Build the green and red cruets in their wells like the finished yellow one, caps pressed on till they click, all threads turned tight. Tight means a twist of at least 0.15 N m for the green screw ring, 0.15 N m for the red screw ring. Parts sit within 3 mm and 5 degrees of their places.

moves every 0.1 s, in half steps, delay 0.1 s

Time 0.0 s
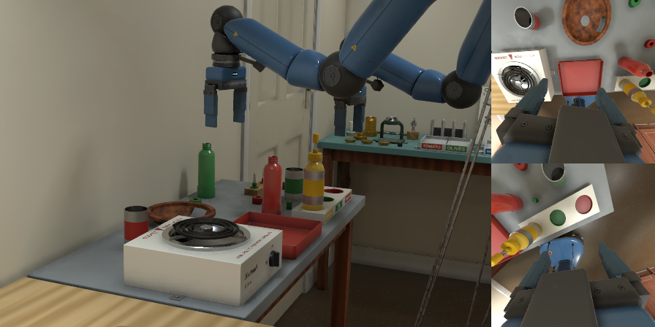C512 R570578717500600500561500579094e630540669 L485562643500600500561500579094e545528597

hold
B501499500
B505496500
B509491500
B514486500
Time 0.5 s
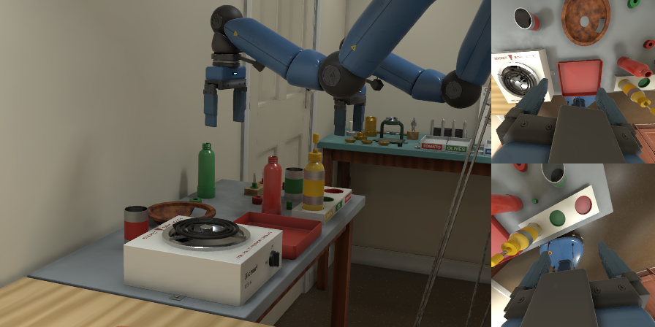C512 R570578718500600500561500579094e630540670 L485562644500600500561500579094e545528598

L500502507 B519482500
B523478500
B525475500
B528473500
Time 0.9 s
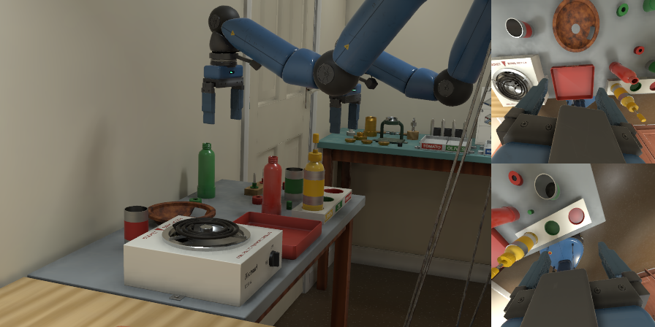C512 R568578728500600500561500579094e628540680 L483562655500600500561500579094e543528609

B530471501
B531470501
B532469500
B533469500
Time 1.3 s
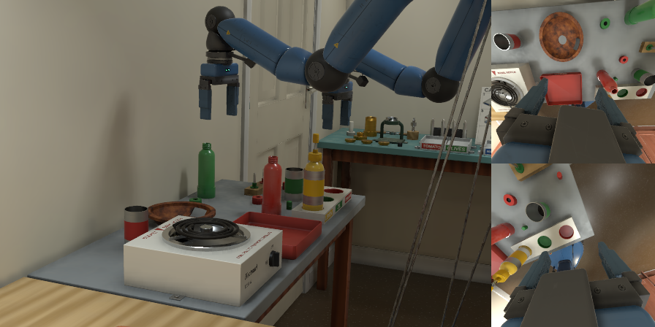C512 R565578749500600500561500580094e625540699 L480562675500600500561500580094e541528627

B533469500
B531469500
B530471500
B527474500
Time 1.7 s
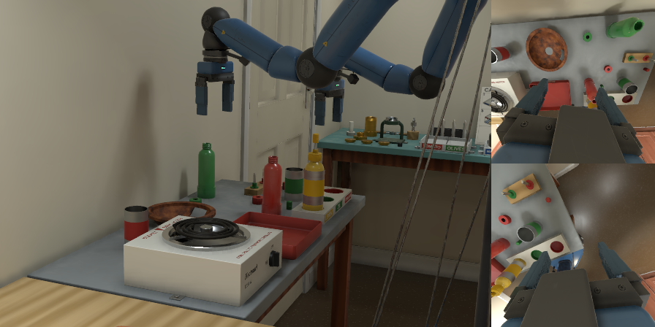C512 R562578769500600499561500579094e622540718 L477562695500600500561500580094e538528646

B524477500
B520480500
B517484501
B513488500
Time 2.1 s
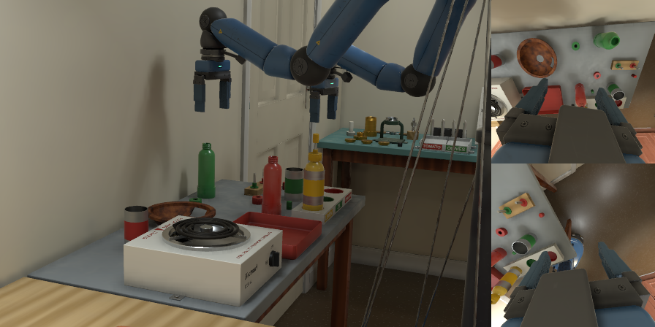C512 R560578783500600499561501580094e620540733 L475562709500600500561500580094e535528661

B509492500
B504496500
hold
hold
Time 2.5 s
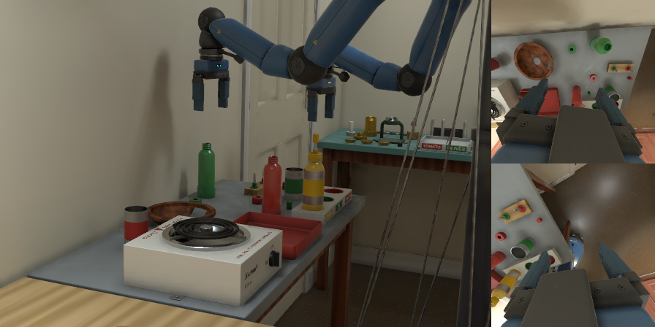C512 R559578787500600499561501580094e619540739 L474562714500600500560500580094e534528667

hold
hold
hold
hold
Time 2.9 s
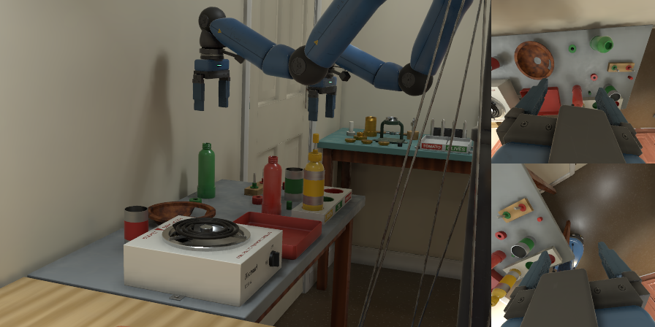C512 R559578786500600500561500580094e619540739 L474562712500600500560500580094e535528667

L501506509502502503500
L502514515506504506495
L503528528511508510500
L503540545514510515490
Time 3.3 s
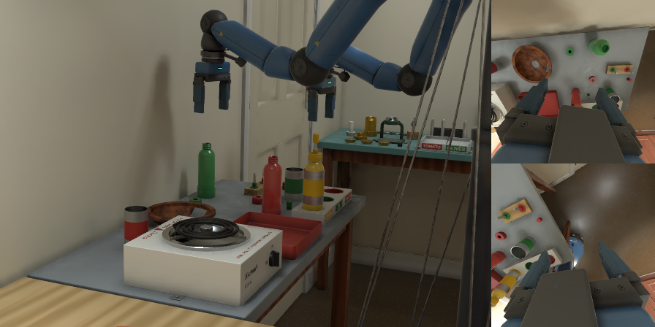C512 R559578787500600499561500580094e619540739 L474564715498600502562500579094e536529667

L503552561518514519500
L504558570520516523496
L503560568520516523500
L500556558519514521500
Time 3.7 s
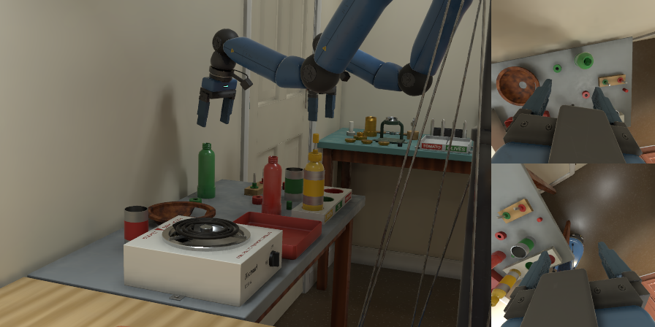C512 R559578787500600500561500580094e619540739 L475575727485598515569499572080e542532666

L498556543513510513500
L494552529
L492538518
L493524509
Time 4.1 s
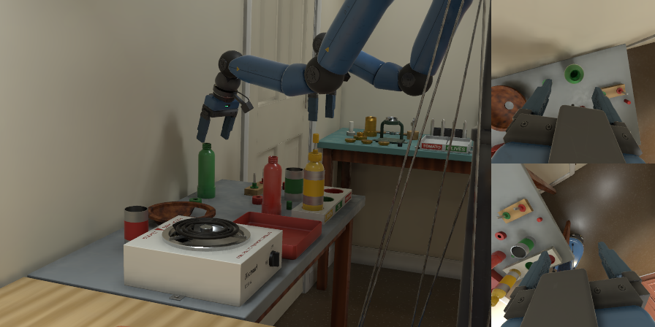C512 R559578787500600500561500580094e619540739 L474588738477594525574500567080e545533666

L497512502
hold
hold
hold
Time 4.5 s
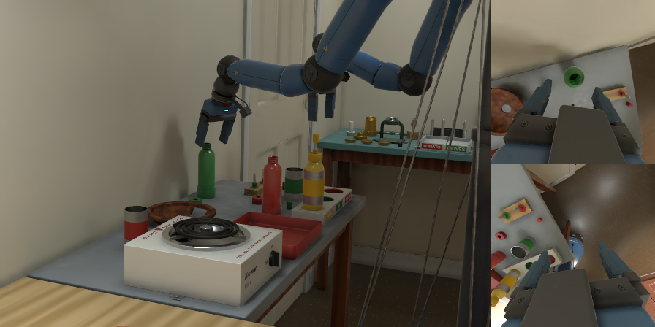C512 R559578787500600499561500580094e619540739 L473591738477594525574500567080e544532667

hold
hold
L498510504
L495522508
L492534510
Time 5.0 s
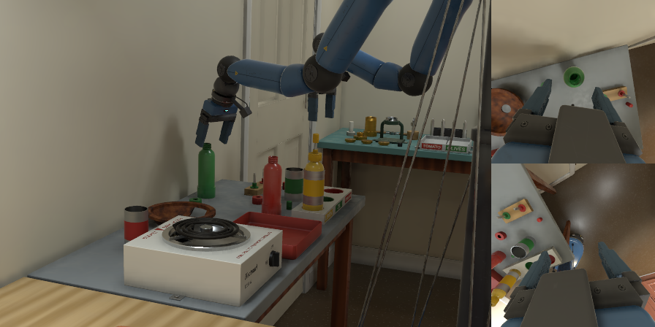C512 R559578787500600500561500580094e619540739 L473591738477594525574500567080e543532668

L488544512
L487550513
L488548514503498501500
L490538511
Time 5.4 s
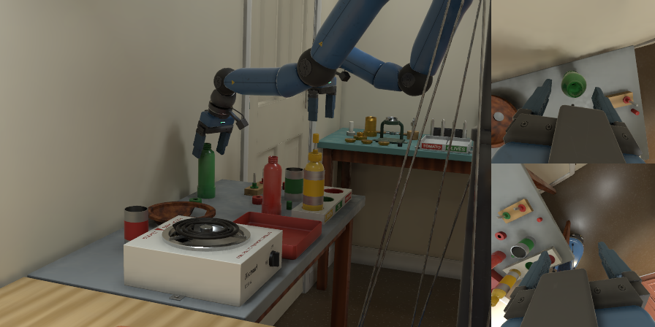C512 R559578787500600500561500580094e619540739 L471601741477594525574500567080e540528672

L494526506500500500500
hold
L500502500
hold
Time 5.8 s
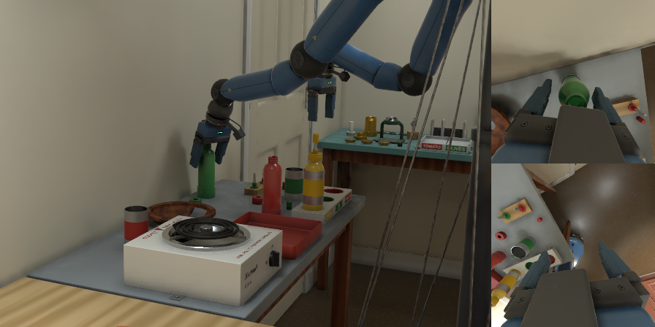C512 R559578787500600500561500580094e619540739 L469607743477594526574500567080e536525675

L500500500500500500463
hold
hold
hold
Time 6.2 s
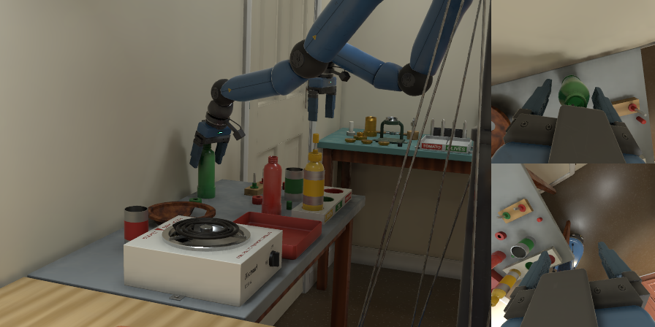C512 R559578787500600500561500580094e619540739 L469607743477594526574500567080e536524675

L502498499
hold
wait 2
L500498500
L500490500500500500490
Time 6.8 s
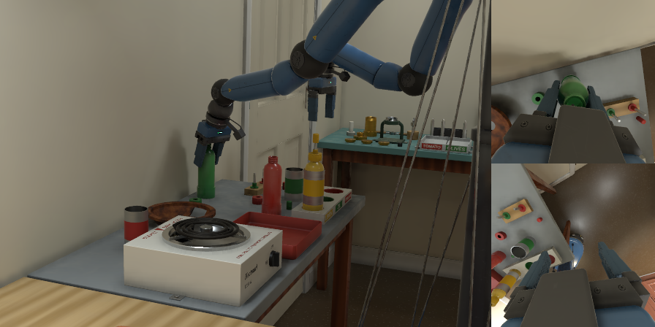C512 R559578787500600500561500580094e619540739 L469607743477594526574500567051e536525675

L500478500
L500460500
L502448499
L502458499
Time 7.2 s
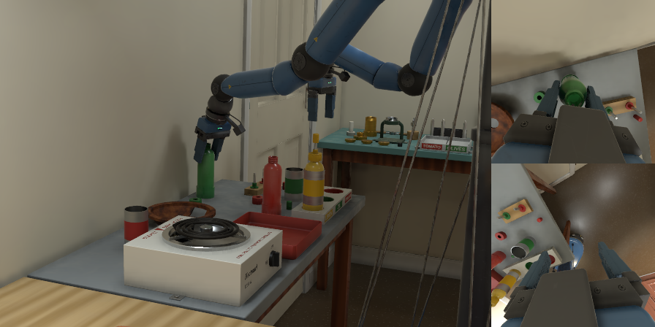C512 R559578787500600499561500580094e619540739 L469602743477594526574500567051e538526674

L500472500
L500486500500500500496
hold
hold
